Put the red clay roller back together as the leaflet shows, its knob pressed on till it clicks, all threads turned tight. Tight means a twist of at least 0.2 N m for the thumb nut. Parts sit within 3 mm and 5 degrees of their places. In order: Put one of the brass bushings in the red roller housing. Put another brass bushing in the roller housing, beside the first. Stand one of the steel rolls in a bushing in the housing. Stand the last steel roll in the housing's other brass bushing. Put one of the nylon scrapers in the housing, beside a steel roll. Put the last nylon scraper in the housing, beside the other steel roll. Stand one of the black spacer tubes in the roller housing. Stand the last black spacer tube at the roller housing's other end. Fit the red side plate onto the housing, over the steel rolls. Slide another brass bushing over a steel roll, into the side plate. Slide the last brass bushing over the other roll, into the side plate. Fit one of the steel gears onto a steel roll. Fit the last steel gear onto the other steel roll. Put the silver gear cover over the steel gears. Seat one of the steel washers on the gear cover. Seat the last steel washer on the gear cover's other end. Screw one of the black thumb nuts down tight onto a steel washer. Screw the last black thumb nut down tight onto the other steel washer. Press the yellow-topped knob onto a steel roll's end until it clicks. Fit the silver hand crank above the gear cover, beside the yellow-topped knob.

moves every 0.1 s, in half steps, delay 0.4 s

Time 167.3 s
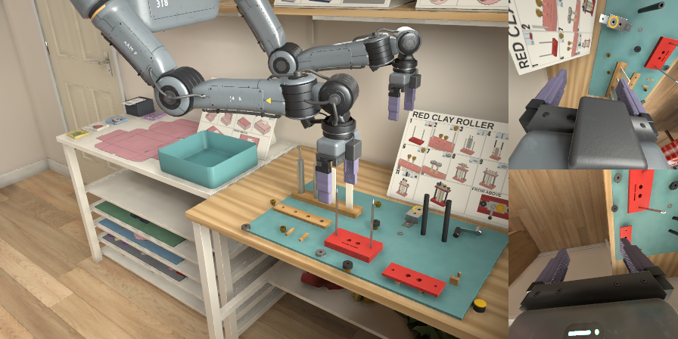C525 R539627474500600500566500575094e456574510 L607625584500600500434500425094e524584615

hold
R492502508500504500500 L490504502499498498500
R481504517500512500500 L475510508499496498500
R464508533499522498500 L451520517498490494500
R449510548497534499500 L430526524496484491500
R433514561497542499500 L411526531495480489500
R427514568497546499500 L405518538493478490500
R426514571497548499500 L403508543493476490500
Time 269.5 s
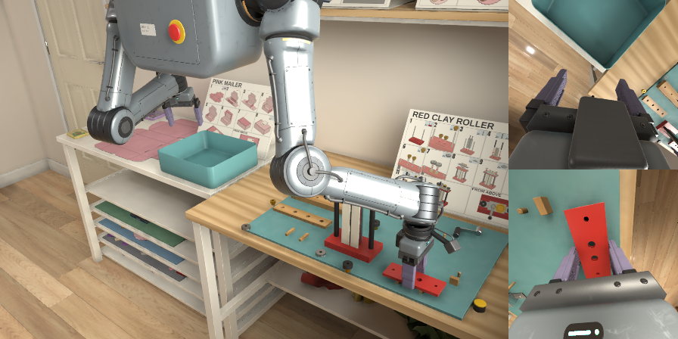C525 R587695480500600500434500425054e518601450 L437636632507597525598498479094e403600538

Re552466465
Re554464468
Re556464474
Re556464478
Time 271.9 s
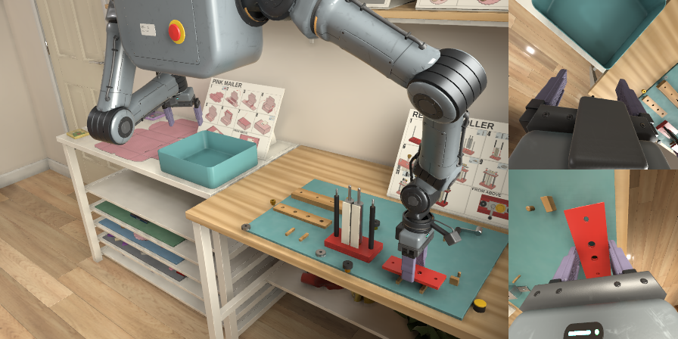C525 R586687480500600500434501425054e576558434 L437636632507597525598498479094e403600538

R453422542
R450426545
R445436550
R440444554
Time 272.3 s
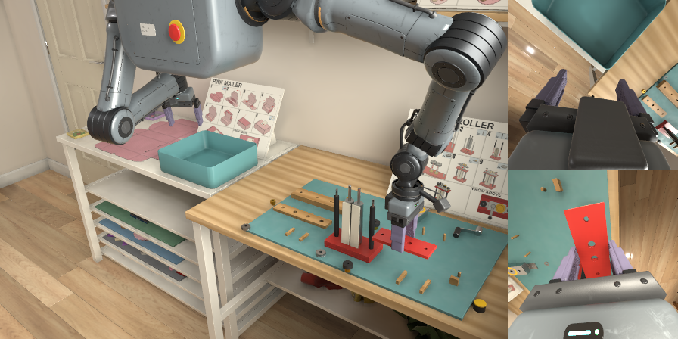C525 R580669486501600500434501425054e580545433 L437636632507597525598498479094e403600538

R438454559
R446466562e498584540
R467480564e507576558
R491490565e516560567
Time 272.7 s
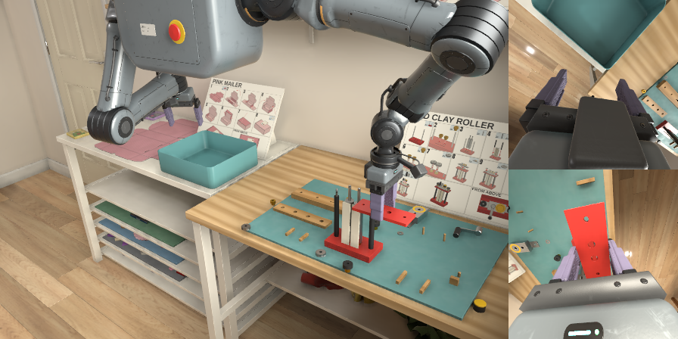C525 R569653496500600501434501425054e582542434 L437636632507597525598498479094e403600538

R503496564e519544570
R505502559e519528564
R505514537e514512542
R503520516e509502520
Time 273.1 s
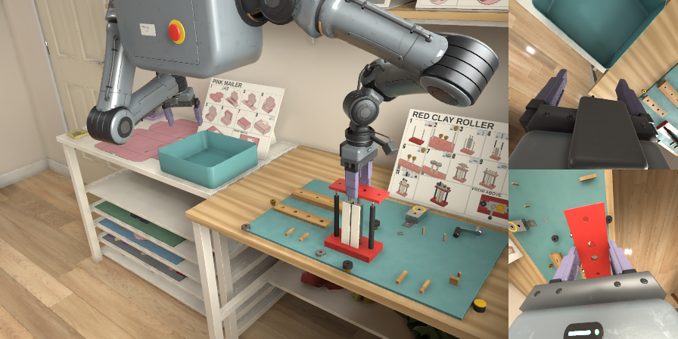C525 R558645509500600501434501425054e582557442 L437636632507597525598499479094e403600538

R500512504
hold
R500500500
hold
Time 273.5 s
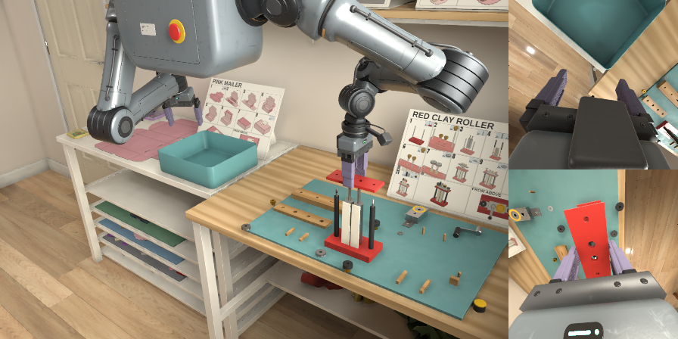C525 R558646521500600500434500425054e586564455 L437636632507596525598498479094e403600538

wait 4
R502500499
R502502499499500503500e504492500
R502506499e508490503
R503508501e506492504
R498508501e503496503
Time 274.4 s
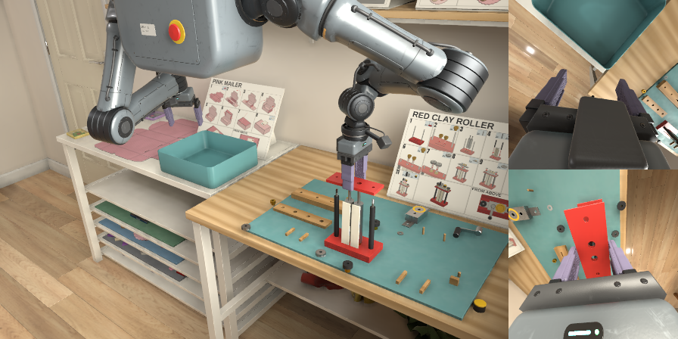C525 R558648521500600500434500425054e586564456 L437636632507597525598498479094e403600538

R498508501e503496503
R500510500e505496502
R502508499e505494502
R500508500e503496501
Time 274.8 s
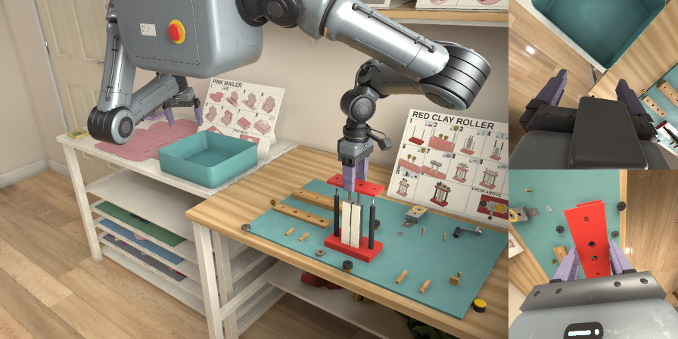C525 R559649521499600500434499425054e587562456 L437636632507597525598498479094e403600538

R500510500
R500510500
R500508500
R500508500
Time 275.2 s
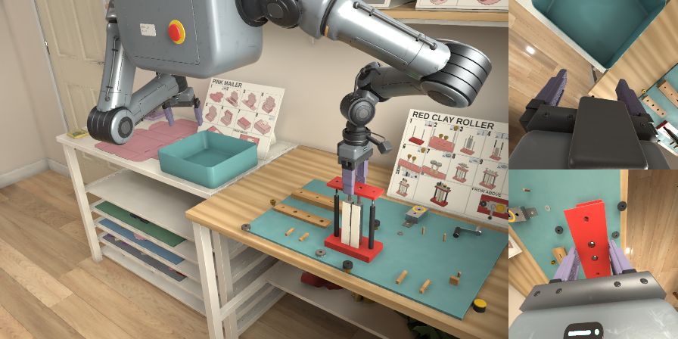C525 R559651521499600500434499425054e588561457 L437636632507597525598498479094e403600538

R500508500
R500510500
R500510500
R500508500
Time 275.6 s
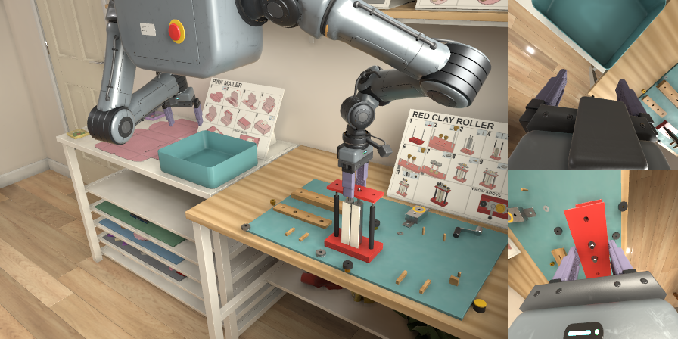C525 R559653521499600500434499425054e588562457 L437636632507597525598498479094e404600538

R500508500
R500508500
R500510500
hold
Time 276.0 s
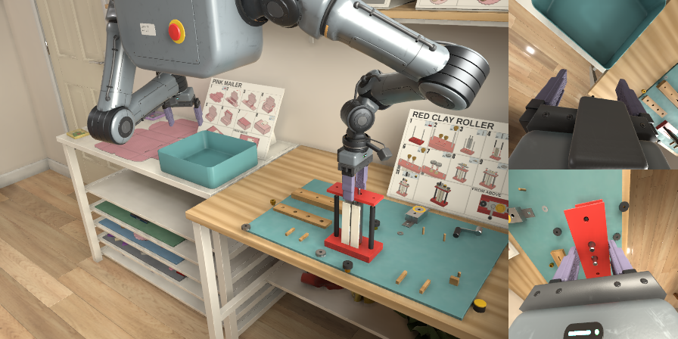C525 R559656521499600500434499425054e587563457 L437636632507597525598498479094e404600538

R500502500
R500500500
hold
hold
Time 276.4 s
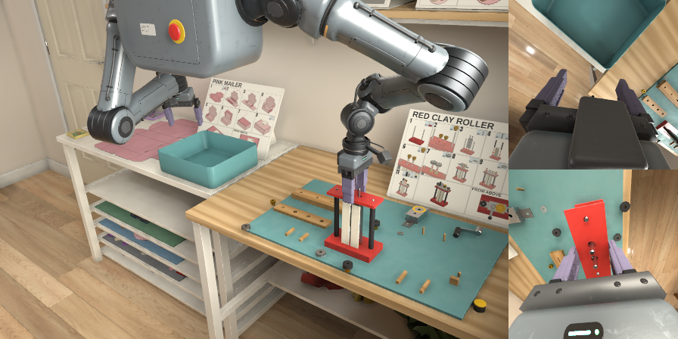C525 R559658521499600500434499425054e587564457 L437636632507597525598498479094e404600538

R500502500
R500506500
R500508500
R500508500
R500506500
R500504500
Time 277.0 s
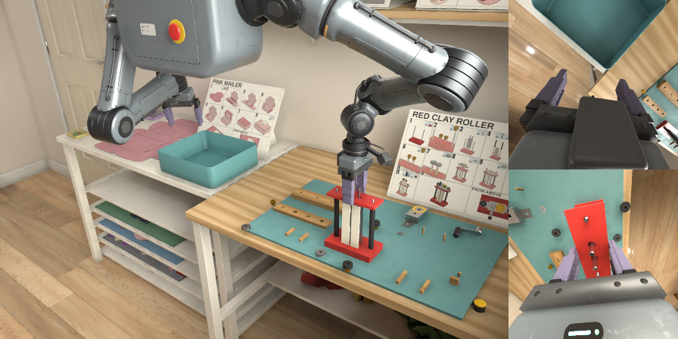C525 R559658521499600500434499425054e587564457 L437636632507597525598498479094e404600538

hold
hold
R500500500500500500500
hold
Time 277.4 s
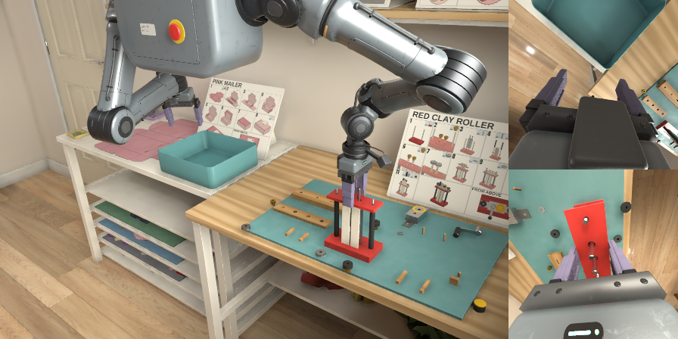C525 R559660521499600500434499425054e586564457 L437636632507597525598498479094e404600538

hold
hold
R500500500500500500510
R500500500500500500507
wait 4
R500494500
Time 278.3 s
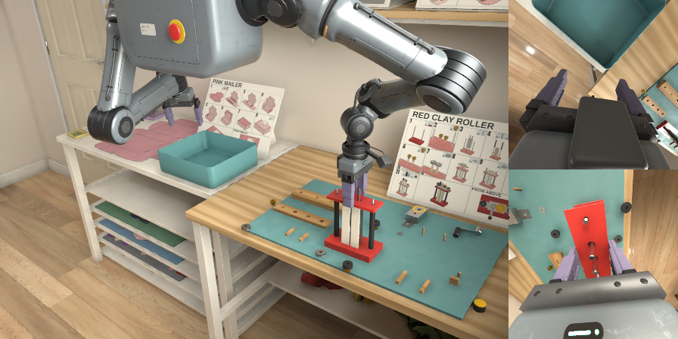C525 R559660521500600500434500425056e586565457 L437636632507597525598498479094e404600538

R500482500
R500464500
R500440500
R501430508501492502474e523466512
R505442528501472502500e528470536
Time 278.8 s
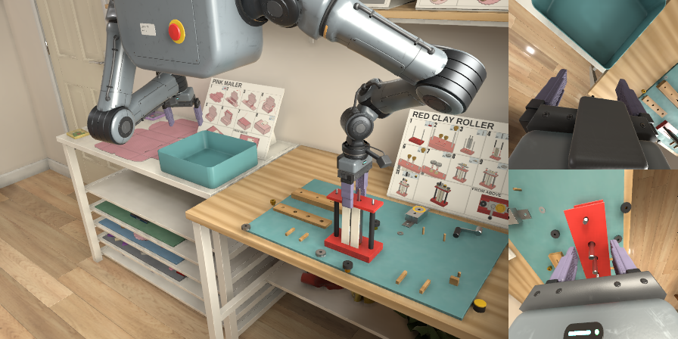C525 R559660521499600500434500425061e586564457 L437636632507597525598498479094e404600538

R509466551500456500500e529484562
R511494576500448500500e525496589
R514512590498446501500e523496605
R512520590500446500500e520486607
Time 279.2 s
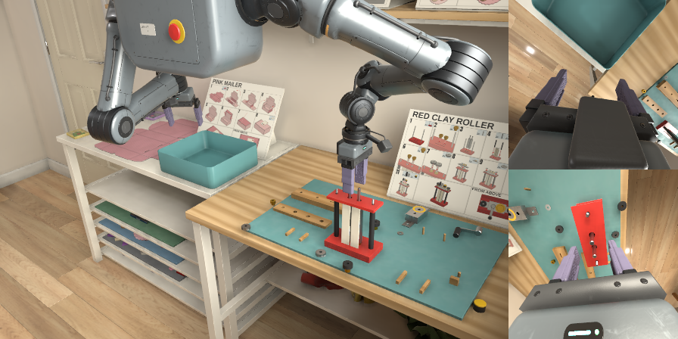C525 R559648522499600500436500423047e589559458 L437636632507597525598498479094e404600538

R513526586501446497500e515480600
R515534585499448498500e503492594
R514542590500450500500e489510587
R514552588500454500500e482520580
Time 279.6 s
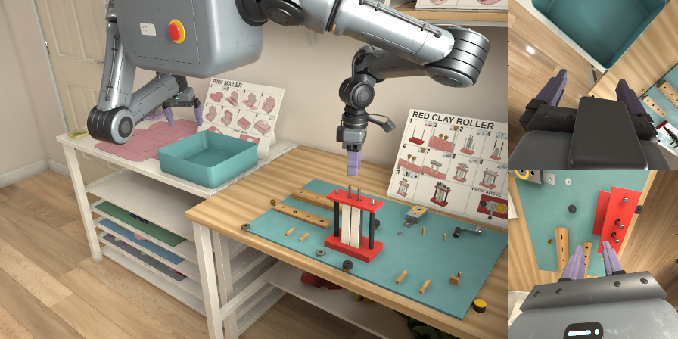C525 R561645537499600500468499405035e595557475 L437636632507597525598498479094e403600538

R512558584502456499500
R512562584502456499500
R512566580502454499500
R511570576502452499500
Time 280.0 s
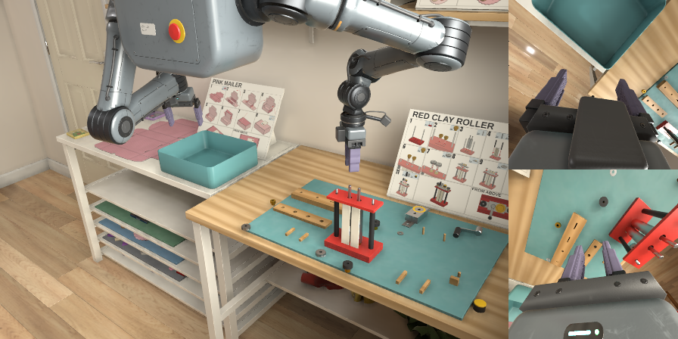C525 R564653556499600499508499400035e596556497 L437636632507597525598498479094e404599538

R509574561502458499500
R505582537502470499500
R500580511500482500500
R500560500500492500500
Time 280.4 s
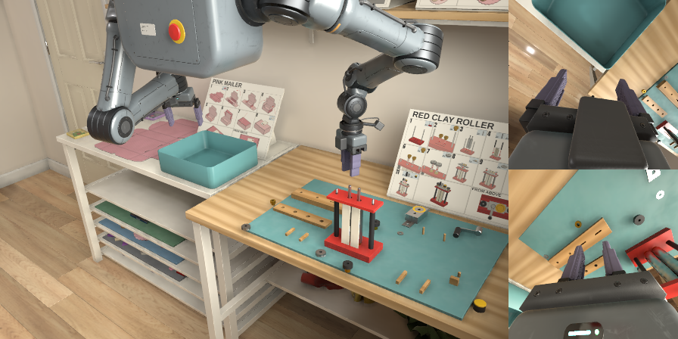C525 R567667575500600499541500409035e589561514 L437636632507597525598498479094e403600538

R499536498
R501516497
hold
R500500500
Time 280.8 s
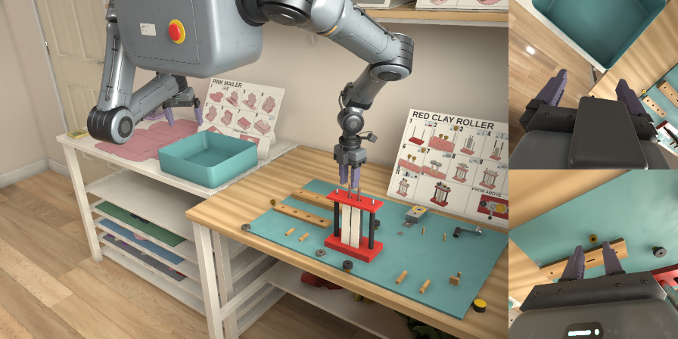C525 R568683584500600499562500421035e578568527 L437636632507597525598499479094e403600538

hold
hold
hold
hold
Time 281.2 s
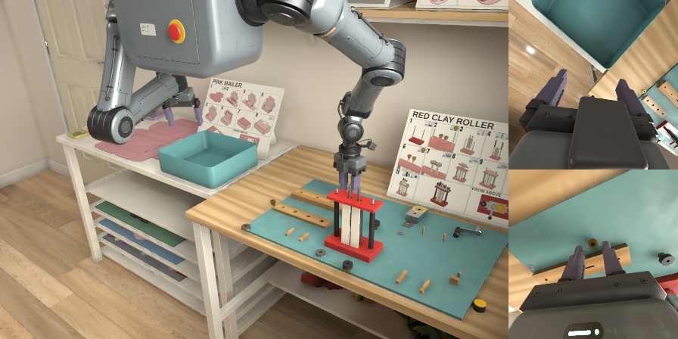C525 R568688583500600500562500422035e576571528 L437636632507597525598498479094e404600538

hold
R500514500
R500528500
R500534500
R500530500
R500516500
hold
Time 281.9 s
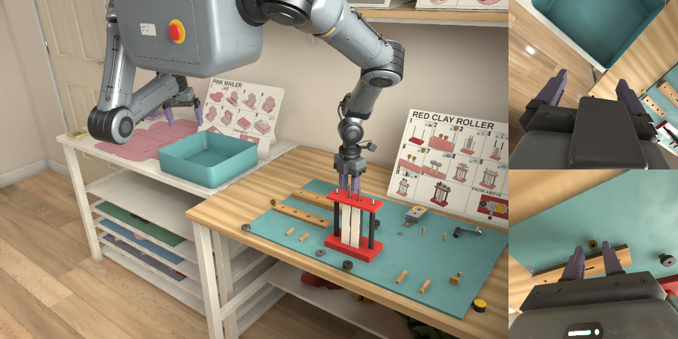C525 R568690583500600500562500422035e575571528 L437636632507597525598498479094e404600538

hold
R500500500500500500465
hold
hold
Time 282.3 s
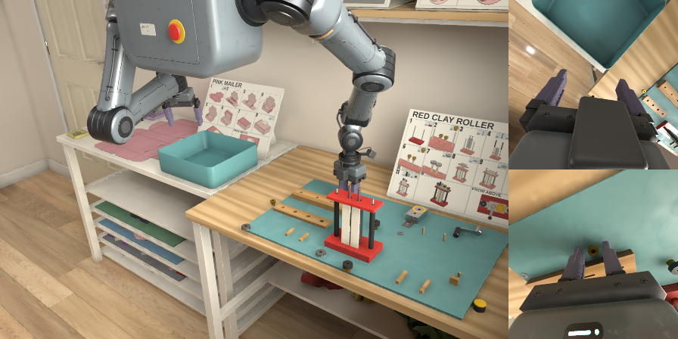C525 R568695584500600500562500422035e570574530 L437636632507597525598498479094e403600538

hold
hold
hold
hold
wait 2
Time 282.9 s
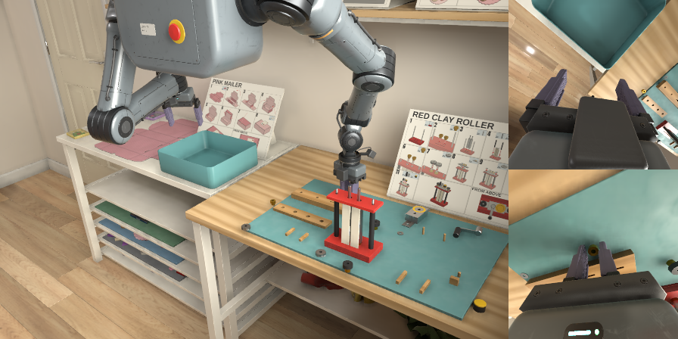C525 R568695584500600500562500422018e570574530 L437636632507597525598498479094e404600538

hold
R500488500
R501472497500496500500
R505452491500486500500
R506440478501476502500
R510438452500468500500
R512442427500462500500
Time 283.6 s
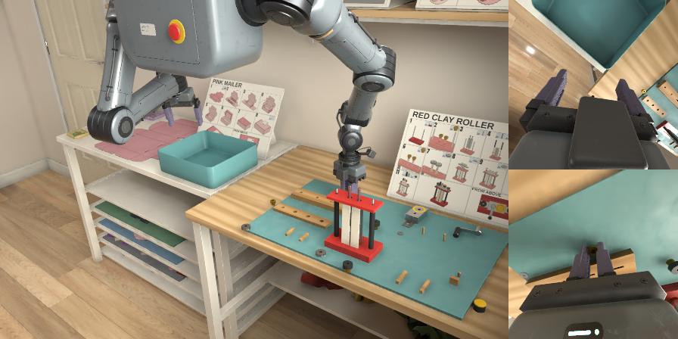C525 R568694583500600500562500422017e571574529 L437636632507597525598498479094e404600538

R515444418498462501500
R514446416499462503500
R510446417499462503500
R505446415498462501500
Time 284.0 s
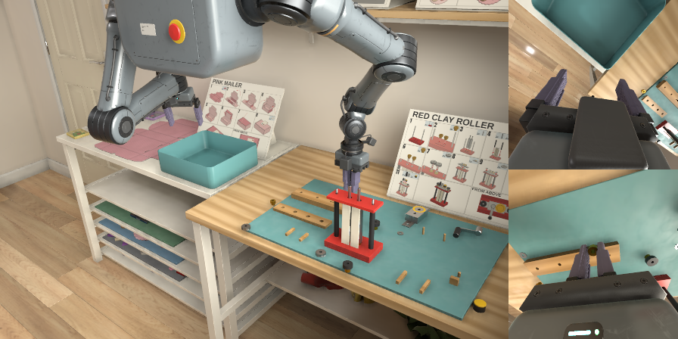C525 R570682578500600500575500433017e583566522 L437636632507597525598498479094e404600538

R497446416500460500500
R490446415500458500500
R482446416498458501500
R476446419498458501500
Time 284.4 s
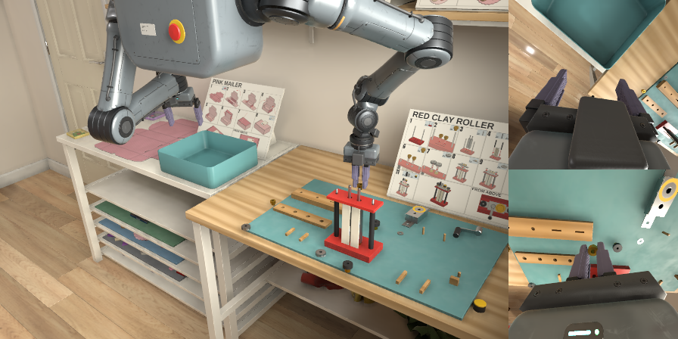C525 R572670560500600500591500458017e595555505 L437636632507597525598498479094e404600538

R471446423500458500500
R469448422498460501500
R469452428498462501500
R473460436500466500500
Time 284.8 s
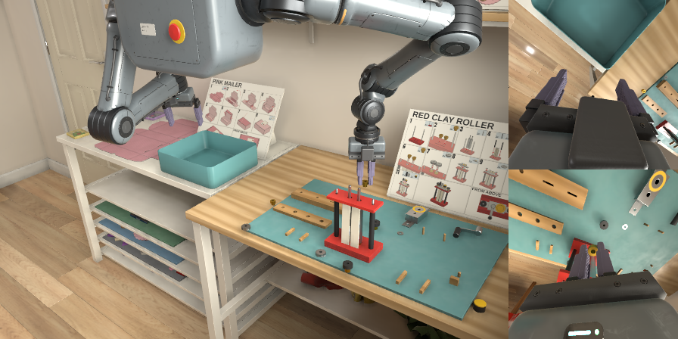C525 R570658541500600500599500488017e600545488 L437636632507597525598498479094e404600538

R482484458500476500500
R492508482498486501500
R498512496498492501500
hold
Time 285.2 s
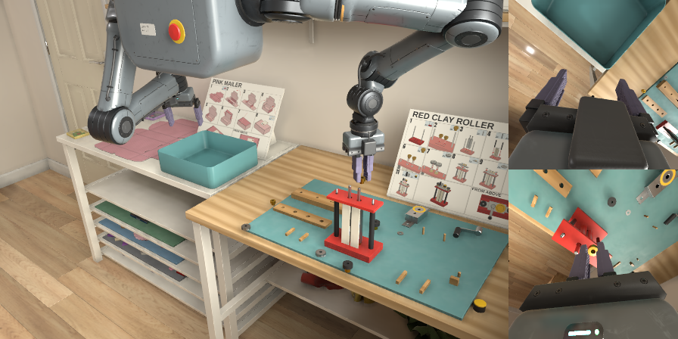C525 R564646524500600500598500519017e600538472 L437636632507597525598498479094e404600538

hold
hold
hold
hold
